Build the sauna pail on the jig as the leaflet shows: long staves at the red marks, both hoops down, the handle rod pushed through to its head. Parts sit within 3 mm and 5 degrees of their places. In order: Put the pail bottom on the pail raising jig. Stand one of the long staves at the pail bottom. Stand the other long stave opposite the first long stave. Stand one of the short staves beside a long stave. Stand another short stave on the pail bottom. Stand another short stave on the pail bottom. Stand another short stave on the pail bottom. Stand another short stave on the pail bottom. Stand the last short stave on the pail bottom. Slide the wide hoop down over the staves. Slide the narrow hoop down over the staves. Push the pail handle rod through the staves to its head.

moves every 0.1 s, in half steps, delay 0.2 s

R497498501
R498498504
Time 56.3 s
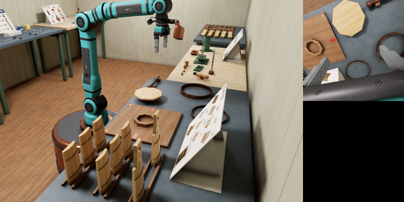C527 R515594590500600500542500591110

B500499500
R501498507 B500498500
R501498507 B500497500
R503498511 B500496500
R502498513 B500494500
R504498514 B500493500
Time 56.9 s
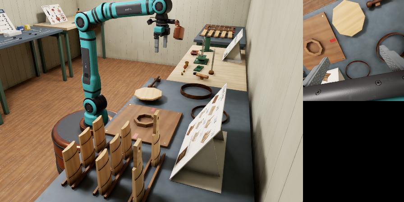C527 R514594590500600500542500591110

R505498516 B500493500
R507498520 B500492500
R508498523 B501491500
R507498524 B501490500
R511498526 B500489500
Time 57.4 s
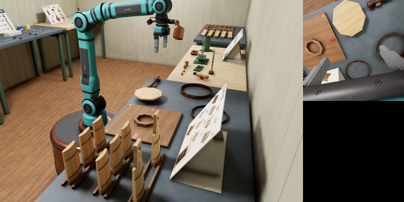C527 R514594589500600500542500591110

R510496528 B500488499
R511496531 B500488499
R512498532 B500487500
R513498534 B501486500
R513498534 B501486500
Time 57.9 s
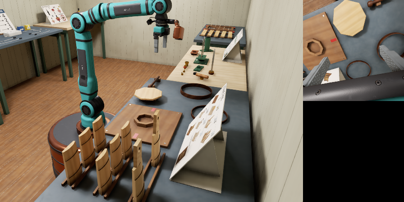C527 R514594589500600500542500591110

R517498536 B500485500
R515498540 B500485500
R515498540 B500484500
R517498541 B501484500
R515498540 B501483500
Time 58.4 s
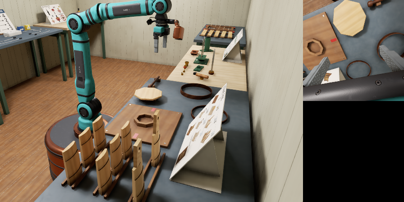C527 R514594589500600500542500591110

R517498541 B500483499
R517498541 B500483499
R517496544 B501483500
R518498542 B501483500
R517498544 B500483500
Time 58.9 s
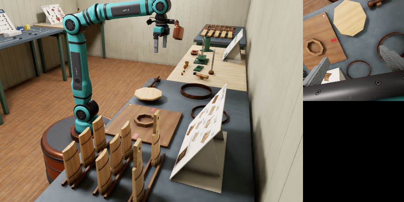C527 R514594589500600500542500591110

R516498543 B500483500
R516498543 B500483500
R518498542 B501483500
R517498541 B501483499
R517498541 B500483499
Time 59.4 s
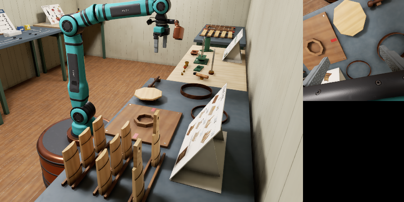C527 R514594589500600500542500591110

R515498540 B500484500
R515496540 B500484500
R516498538 B501485500
R515498535 B501486500
R513498534 B500486500
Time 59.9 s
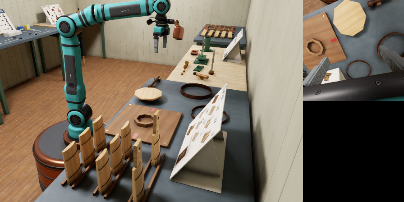C527 R514594589500600500542500591110

R511498533 B500486500
R511496531 B500487500
R512498529 B501489500
R512498529 B500489500
R511498526 B500490500
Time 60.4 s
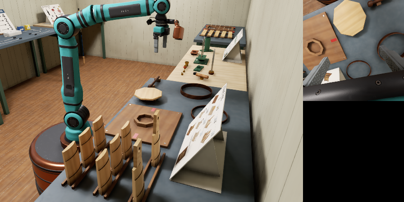C527 R514593589500600500542500591110

R507498524 B500491499
R508498523 B501492499
R506498519 B500492500
R505498516 B500493500
R503498515 B500494500
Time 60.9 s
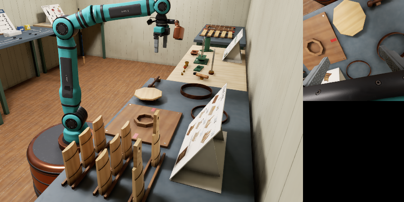C527 R514594589500600500542500591110

R505498512 B500496500
R502498508 B500497500
R501496507 B500498500
B500498500
hold
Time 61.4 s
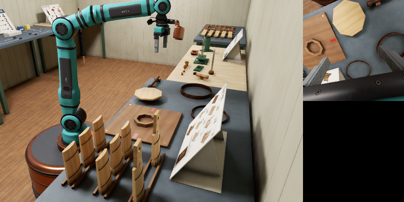C527 R514594589500600500542500591110

R497498501
hold
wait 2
R494506503498496495465
R491516509493490487500
R481536519485480478500
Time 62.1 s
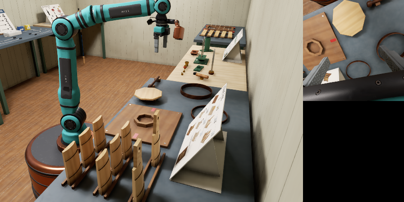C527 R514594590500600500542500591109

R473556529476472469500
R465574540462464461500
R456588547450458457500
R452596551441456459500
R450598550433456464500
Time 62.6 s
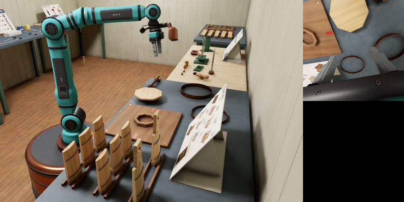C527 R509606595522596483525511596075

R450596550426460473500
R450594550420464479500
R449590552417470489500
R447586551415476497500
R448586549413482505500
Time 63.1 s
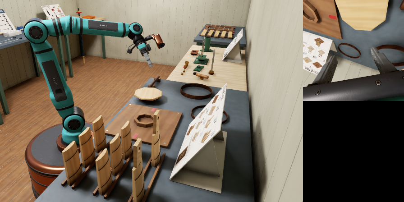C527 R499626605548571449505556583075

R447586547413488510500
R448590545416494516500
R452596542422500517500
R461598534439504517500
R471592523457504513500
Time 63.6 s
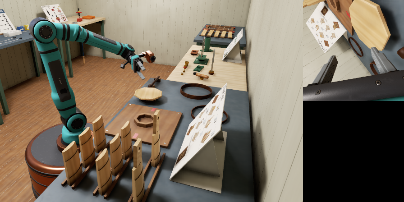C527 R489644614551535421495593537075

R482574513475504509500
R489552503
R494530499
hold
hold
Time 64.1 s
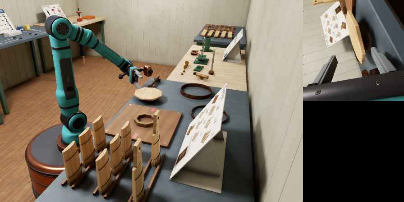C527 R485659617548520415490598518075

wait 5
R496496500
hold
hold
R498496499
hold
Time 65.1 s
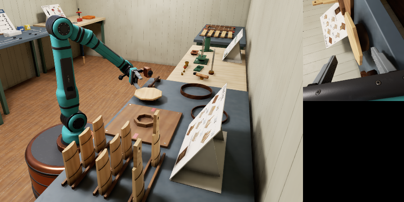C527 R485659617548521415490598518075

hold
R504498489
R511498476
R520498459
R524498447
R523498449
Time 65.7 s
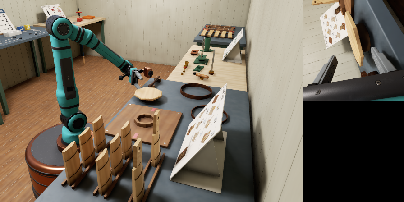C527 R487659614548521415490598518075

R518498458
R513498473
hold
hold
R498498499500500500460
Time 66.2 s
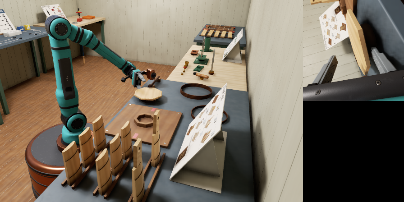C527 R491659607548521415490598518075

R496496498500500500460
R498496499500500500460
R498496499500500500460
R498498499500500500467
hold
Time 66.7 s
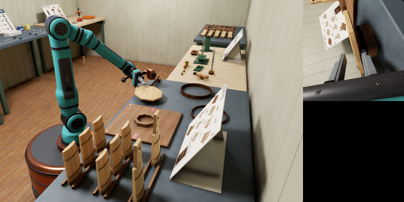C527 R491659607548521415490598518013

hold
hold
R496486500
R495472497
R494450481501502498500
R495438459499504497500
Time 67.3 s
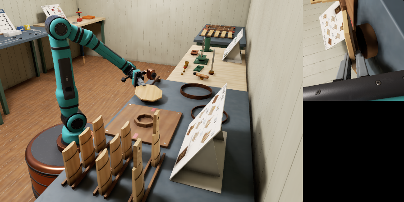C527 R491658607548521415489598518012

R495444422496508498500
R494462390496512498500
R495482367496514498500
R495492358496514498500
R494496356496514498500
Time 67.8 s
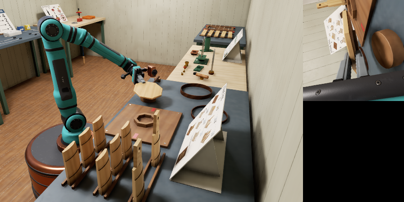C527 R491649591543520412491598518012

R492496355496514498500
R493498353495514497500
R493498353494514499500
R494500356496514500500
R493502362496514500500
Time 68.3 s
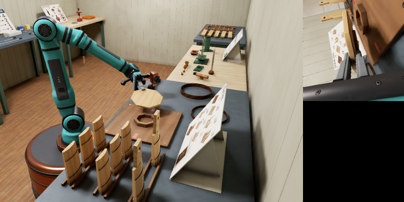C527 R491649561534518408494598517012

R493514378496512498500
R494526401496510498500
R496532436
R497532464
R499522486
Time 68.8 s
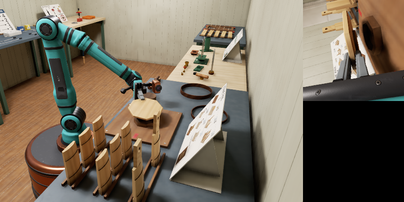C527 R491653538526516405496599516012

hold
hold
hold
hold
R498504499
R498510499497500501500
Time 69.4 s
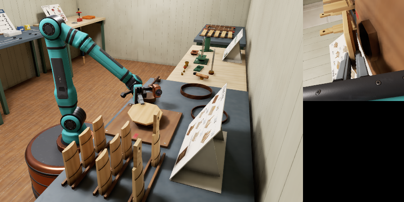C527 R491656536526516405496599515012

R498516499
R499516502
R499516502
R499512502500500500540
R498508499500500500540
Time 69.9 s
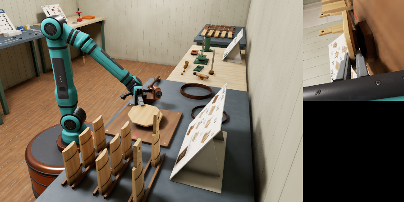C527 R491659536526515405495599515012

R498502499498500499538
hold
hold
hold
R495498513
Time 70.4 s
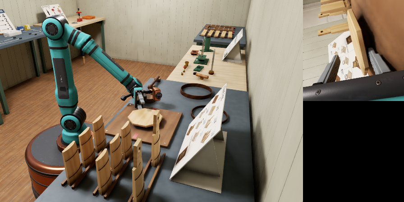C527 R491660536526515405496599514062

R491496529
R486490551503500499500
R481478565506500501500
R485444553514500503500
R490410527522498501506
R500394479533494490500
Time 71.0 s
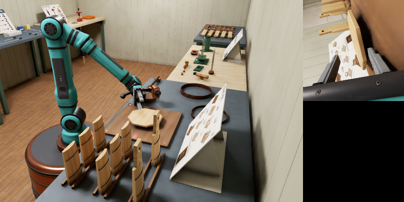C527 R489658544526516405495599516062

R507396438538490480500
R512414406540486469500
R514430390538484464500
R516442383539486462500
R516446379540486460500
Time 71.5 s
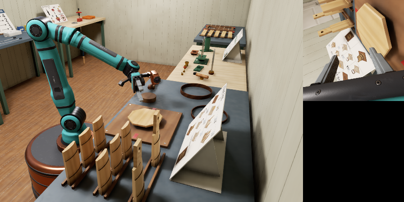C527 R490640536533535413503592538068

R514450387538488464500
R511456404532492470500
R510462419529494477500
R508466427526496482500
R506468430525496484500
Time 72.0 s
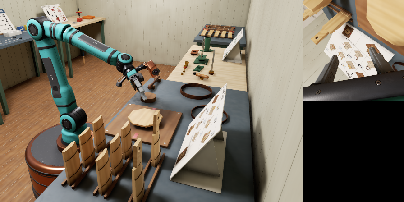C527 R494631514549547427519576562068

R508468431525496484500
R508470431524496486500
R507470433526498487500
R507468433525498488500
R507470433525498488500
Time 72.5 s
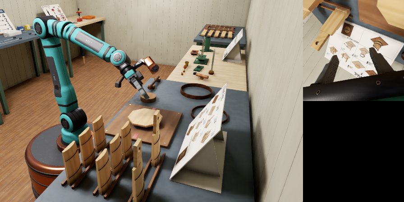C527 R496625500557555438524561576068

R507470433526498489500
R506470435525498491500
R507466424530500491500
R511458404537500491500
R513450384545502493500
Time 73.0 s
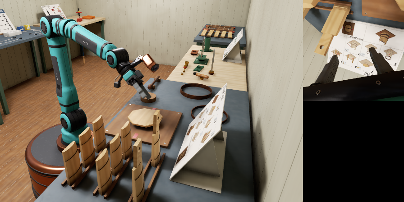C527 R498619486561561450527544586068

R513446371549502494500
R512448372548504496500
R509452379544506499500
R506466401536506501500
R504484429527504501500
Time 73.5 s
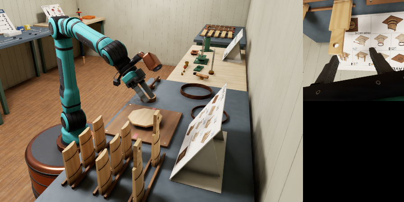C527 R501610462562572470530514594068

R502496458
R501500482
hold
hold
hold
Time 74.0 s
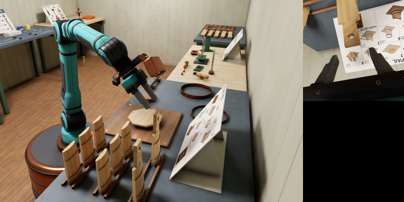C527 R502608450561576480532500595068

hold
hold
R502496505
hold
hold
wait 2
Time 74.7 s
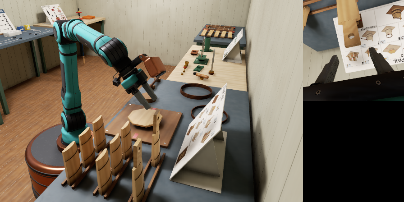C527 R503608450561576479532500595068

R502504501
R507516499
R515534497
R523550495
R529562493
R529564493
R525554495
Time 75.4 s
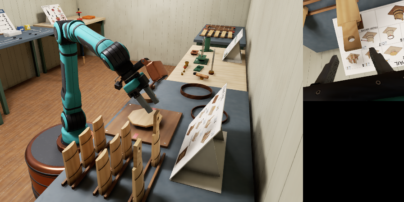C527 R505614449561576479532500595068

R517538498500500500500
R511520501
hold
R501500503
R499498502500500500460
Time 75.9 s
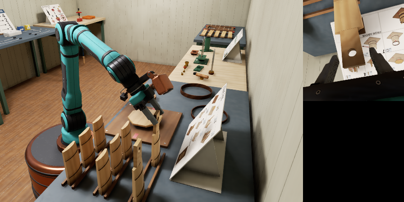C527 R510623448561576480532500595068

R499498502500500500460
R499498502500500500460
R499496502500500500460
R498496504500500500490
R498496504500500500490
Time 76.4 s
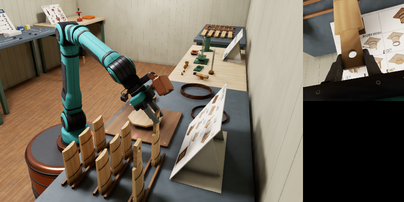C527 R510624448561577480532500595042

R500496504500500500490
hold
hold
R499496502
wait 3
R498484504
R498470504
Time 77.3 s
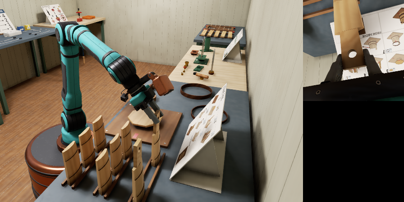C527 R510624448561577480532500595042

R493446508500506500500
R490432515500514500500
R485438524498526499500
R481456531498536499500
R478476536498542499500
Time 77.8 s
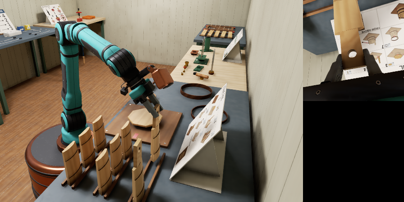C527 R509615449560577476538500593042

R477484538498544499500
R476490539500544500500
R476494539500544500500
R475498541500546500500
R474498540499546502500
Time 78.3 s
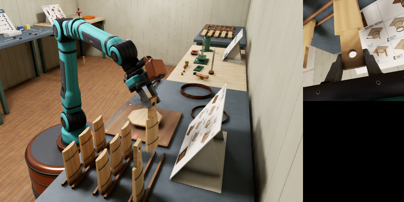C527 R504612456550577459564499577042

R473500542499546502500
R473498542500546500500
R473500542500546500500
R473498545500548500500
R465498556500560500500
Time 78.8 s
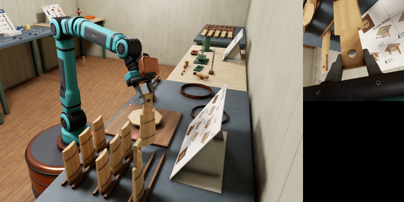C527 R499613464534577445585500553042

R456500569500574500500
R450500580500586500500
R446500587499590502500
R453504591499586502500
R460510590499576502500
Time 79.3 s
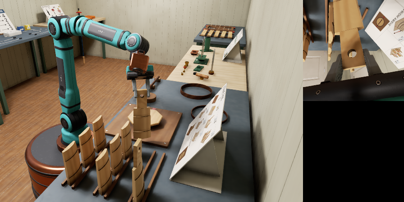C527 R490613477504577436600499505042

R475512575499554502500
R487512557500532500500
R495508534
R498504517502506501500
R499500506
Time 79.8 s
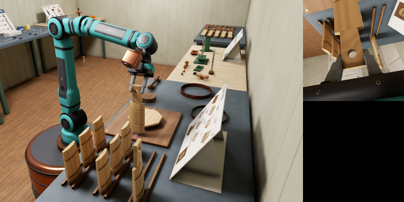C527 R485616491481576438595499470042

hold
hold
hold
R501506507
R504514514
R506520522501502498500
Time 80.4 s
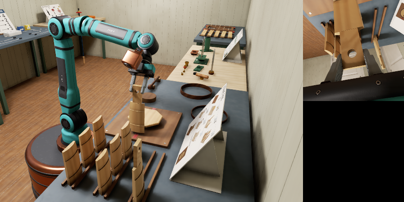C527 R485616491480576439595500469042

R508520527
R508514527
R507506524
R506500519
R505498516
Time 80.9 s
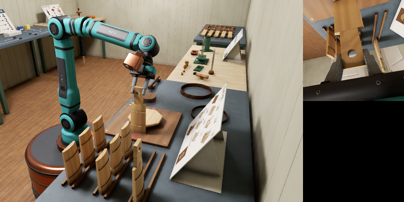C527 R487620496479577439595500468042

hold
R499498506500500500518
R498498504
hold
hold
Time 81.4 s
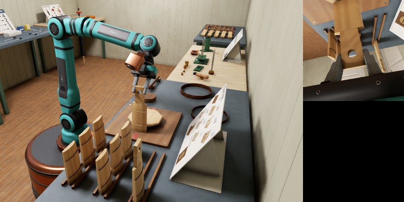C527 R487620498479577439595500468059

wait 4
R497498501
hold
hold
R498488504
R501474507
R504448518
R506426522
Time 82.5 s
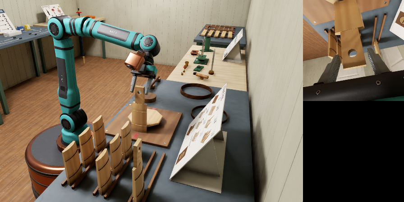C527 R487619498479577439595500468060

R509412505497500501500
R511414476495500502479
R509442432494500503500
R505474394492500502500
R501498368492500502500
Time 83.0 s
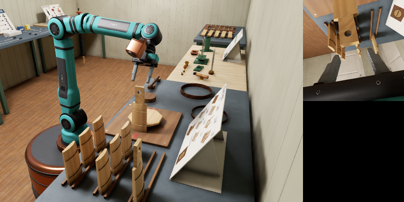C527 R489604497479575438595500468040

R498510360489500503500
R498512358489498503500
R498516358489498503500
R499516356489500503500
R499516356489500503500
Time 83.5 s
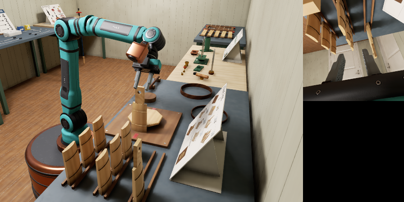C527 R491605469478571434595500468039

R500516357486500504500
R500516357486498504500
R499514359486498504500
R498514358489500503500
R498516358489500503500
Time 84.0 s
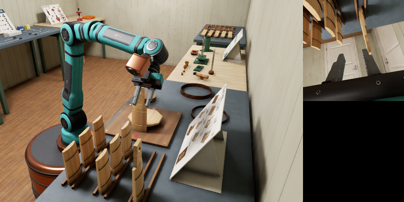C527 R492609440476566429595500468039

R499516359489500503500
R500520370489500503500
R499520388
R500522420492498502500
R499520452
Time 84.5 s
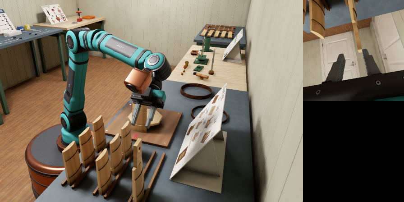C527 R492613412475561425595500468039

R501514478
R499504493
hold
hold
hold
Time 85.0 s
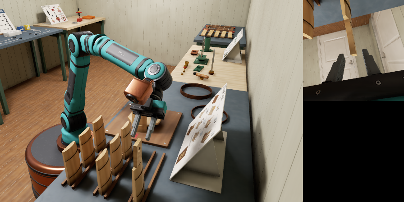C527 R492616406475559423595500469039

hold
hold
R500496504
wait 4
R498504499
R497514494
R493534483
R489550474
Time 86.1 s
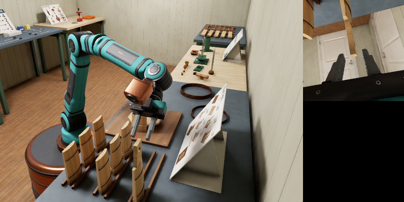C527 R492616406475559423595500469039

R487562466500502500500
R487564466
R489552474
R492536482
R494520490
